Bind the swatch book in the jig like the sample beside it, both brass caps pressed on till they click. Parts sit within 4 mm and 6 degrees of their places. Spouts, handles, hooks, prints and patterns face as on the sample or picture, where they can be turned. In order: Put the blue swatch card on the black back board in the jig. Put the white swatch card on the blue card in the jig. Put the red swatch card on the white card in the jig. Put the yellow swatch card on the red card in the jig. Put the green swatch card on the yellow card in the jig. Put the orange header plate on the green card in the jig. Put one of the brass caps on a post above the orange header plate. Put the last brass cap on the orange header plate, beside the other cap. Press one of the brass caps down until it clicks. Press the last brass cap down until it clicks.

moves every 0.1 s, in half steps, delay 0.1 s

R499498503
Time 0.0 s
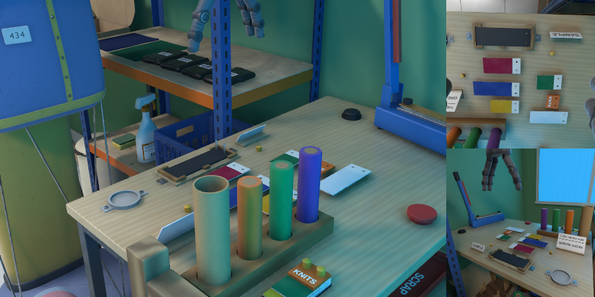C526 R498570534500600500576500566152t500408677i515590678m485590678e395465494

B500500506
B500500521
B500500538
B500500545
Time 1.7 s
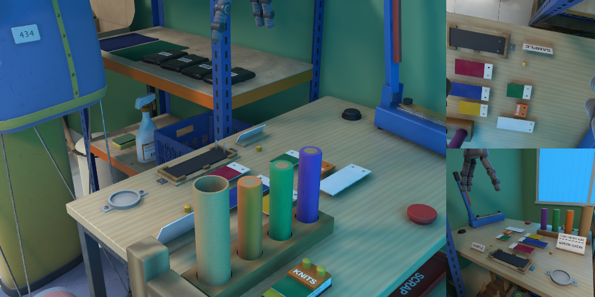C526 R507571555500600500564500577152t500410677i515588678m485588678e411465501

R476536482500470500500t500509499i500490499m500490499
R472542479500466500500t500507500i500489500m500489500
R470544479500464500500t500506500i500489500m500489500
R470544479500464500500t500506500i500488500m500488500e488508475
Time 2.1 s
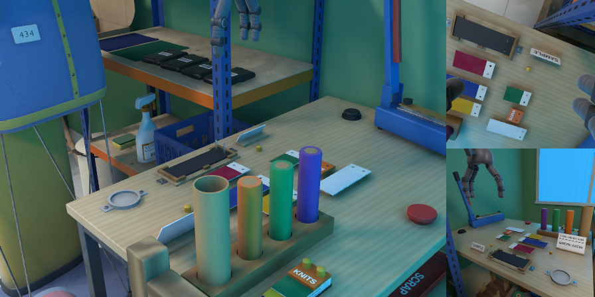C526 R502579551500600500547500588126t500424677i515573678m485573678e409467495

R470542479500464500500t500507500i500489500m500489500
R470542479500466500500t500507500i500489500m500489500
R470544479500466500500t500508500i500489500m500489500
R470544479500464500500t500508500i500488500m500488500
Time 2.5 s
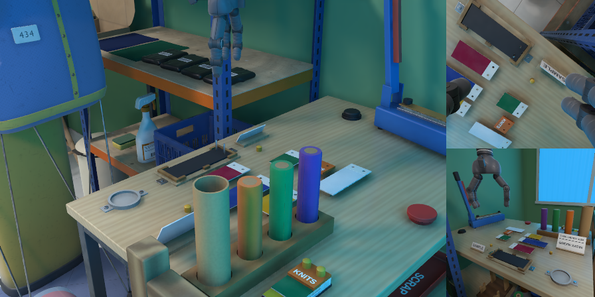C526 R496589546500600500522500598105t500432677i515559678m485559678e405469489

R470544479500464500500t500509500i500488500m500488500
R470544479500464500500t500509500i500489500m500489500e490508480
R470544479497466499500t500509500i500495500m500495500
R471542481499466498500t500509500i500496500m500496500
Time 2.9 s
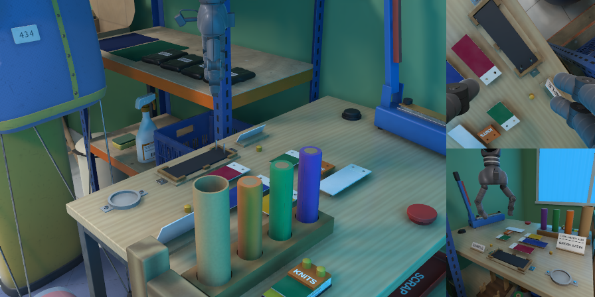C526 R490599541500600501495499600081t500442677i515546678m485546678e403471484

R470544479500464500500t500510500
R470544477500464500500t500502499i500497499m500497499
R470544479498464501500t500512498i500489498m500489498
R471542481500464500500t500501500i500499500m500499500e496510484
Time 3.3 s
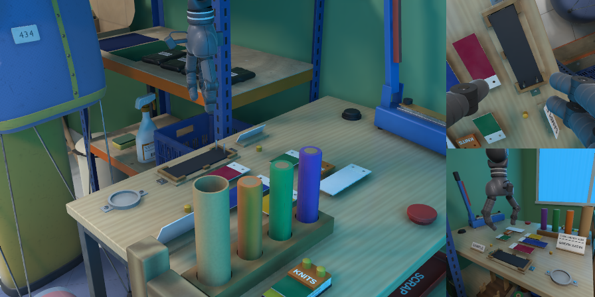C526 R483609535500600500468500595067t500452677i515542678m485542678e401473479

R471542481500466500500t500514498i500492499m500492499
R470542479500466500500t500500501i500505501m500505501
R473540480500468500500
R479530485500474500500
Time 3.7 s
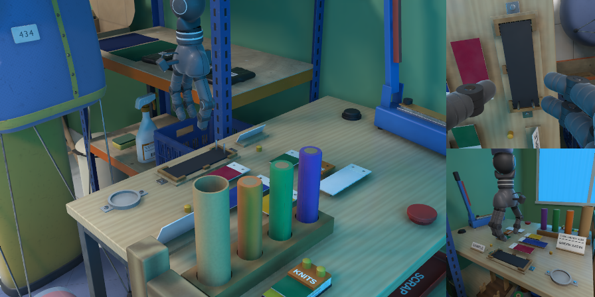C526 R477619531500600500445500583052t500461676i515536677m485536677e399475475

R484522491500482500500
R490512495498488501500
R495506498498494501500
hold
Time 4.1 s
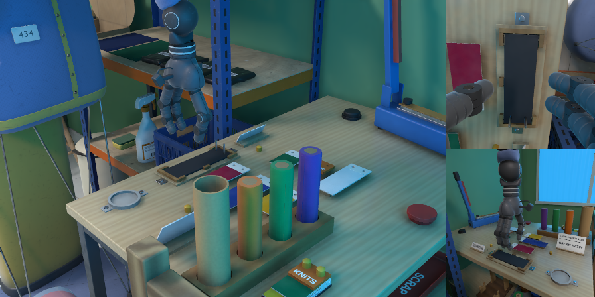C526 R473624528500600500432500574061t500457677i515541678m485541678e399477473

R499498503
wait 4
R500496504
R500496506
hold
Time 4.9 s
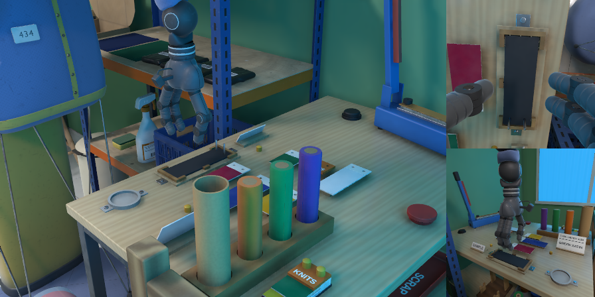C526 R473624528500600500432500573061t500457677i515541678m485541678e399477473

hold
hold
R507494491e496498500
R516490474e492498497
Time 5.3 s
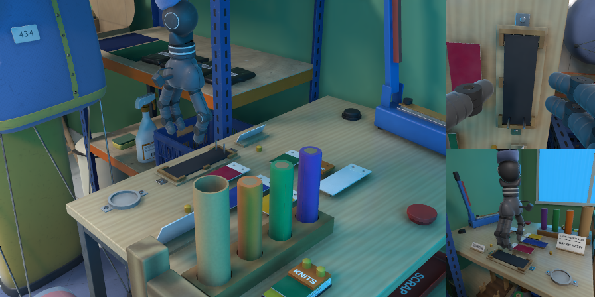C526 R473624528500600500432500573061t500457677i515541678m485541678e399477473

R529490454e494504490
R543494434e497510486
R551498422e499514487
R553498417e504516488
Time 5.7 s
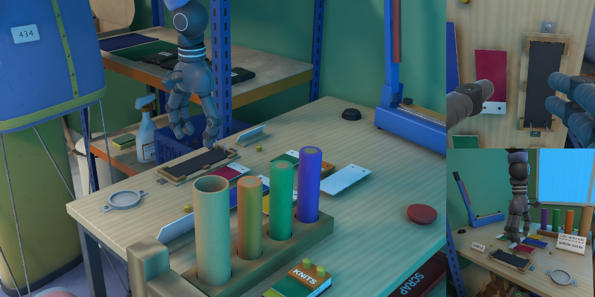C526 R481623516500600500432499573061t500457677i515541678m485541678e398477472

R553496415e507522484
R553498417e507544469
R547506423e512550470
R543516434e516542481
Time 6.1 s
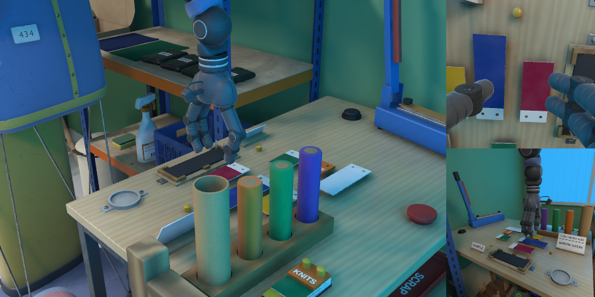C526 R492623497499600501432499573061t500457677i515541678m485541678e398483468

R530534456e520558475
R517554476e521568470
R507556491
R502544499
